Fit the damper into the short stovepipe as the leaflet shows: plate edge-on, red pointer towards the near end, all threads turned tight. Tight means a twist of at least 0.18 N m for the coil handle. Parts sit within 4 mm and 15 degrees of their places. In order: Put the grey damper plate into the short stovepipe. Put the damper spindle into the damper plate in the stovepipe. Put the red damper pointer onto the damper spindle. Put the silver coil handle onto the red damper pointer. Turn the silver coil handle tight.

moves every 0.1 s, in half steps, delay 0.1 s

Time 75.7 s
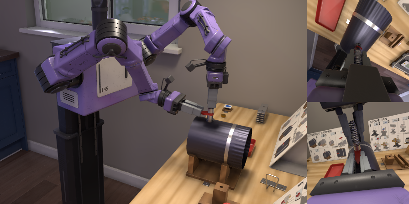C521 R550606516590517460459500409018e473536488 L558599513500600500468500405024e548531595

L500502500500662500500
L500502500500662502500e541558508
L500502500500662502500
L500502500500662500500e536560505
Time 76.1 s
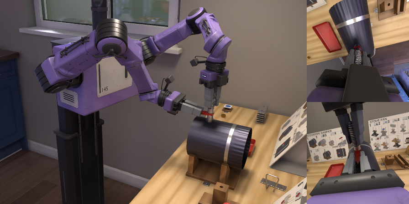C521 R550606516590517460459500409018e473536488 L558599513500600500413500450024e553536596

L498502500500662500500
L498502500500664500500e531560500
L498502500500664500500
L500502500500662500500e525562497
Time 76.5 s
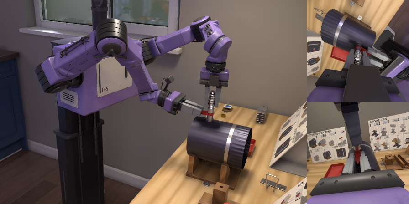C521 R550606516590517460459500409018e473536488 L558599513500600500408500540024e559547597

L500502500500662500500
L500502500500662500500
L500502500500662500500e516556491
L498502500500662500500
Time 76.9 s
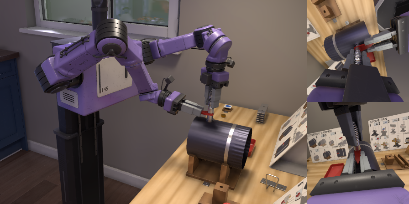C521 R550607516590517460459500409018e473536488 L558599513500600500458500591024e561553596

L498502500500662500500e513562486
L498502500500664500500
L498502500500664500500e509562485
L498502500500664500500
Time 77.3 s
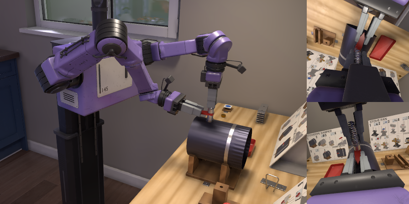C521 R550607516590517460459500409018e473536488 L558599513500600500548500588024e563563594

L498502500500638500500
L498502500500594500500
Le501522496
hold
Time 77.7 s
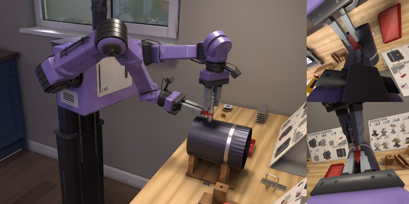C521 R550607516590517460459500409018e473536488 L558599513500600500592500539024e564569593

hold
hold
hold
L500502500500500500510
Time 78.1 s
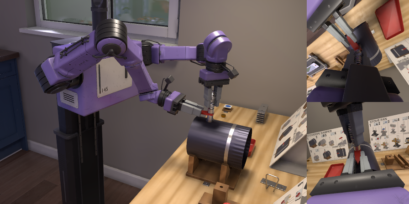C521 R550606516590517460459500409018e473536488 L558599513500600500594500534024e564570593

hold
hold
hold
L498500500500474500500
L498500500500430500500e499476506
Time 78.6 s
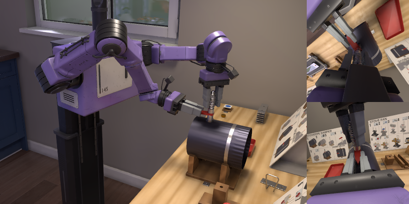C521 R550606516590517460459500409018e473536488 L558600513500600500594500534034e564570593

L498500500500386500500
L500498500500358500500e496452511
L500498500500344500500
L500498500500340502500
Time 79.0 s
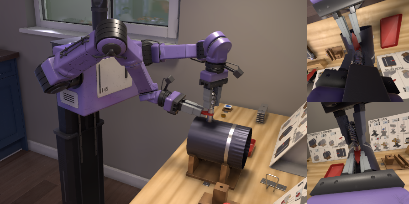C521 R550606516590517460459500409018e473536488 L558600513500600500571500570034e564565594

L500500500500338500500e490446512
L500500500500338500500
L500500500500338500500e486450508
L500498500500338500500
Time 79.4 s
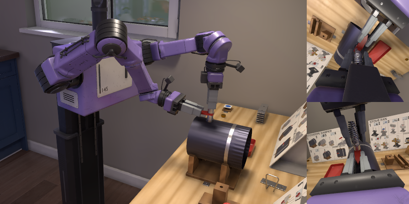C521 R550607516590517460459500409018e473536488 L558600513500600500497500600034e562557595

L500498500500338500500e482448507
L502498500500338500500
L500500500500338500500e479448504
L500500500500338500500
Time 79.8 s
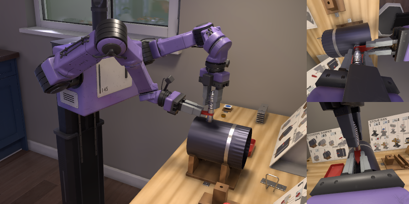C521 R550606516590517460459500409018e473536488 L557600513500600500424500566034e560549596

L500500500500338500500e473446501
L500498500500338500500
L502498500500338500500e468448498
L500498500500338500500
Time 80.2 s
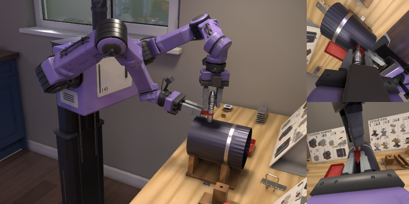C521 R550607516590517460459500409018e473536488 L558600513500600500401500489034e556541596

L500498500500336500500e461448492
L500498500500336500500
L500498500500338500500e456448487
L500500500500338500500
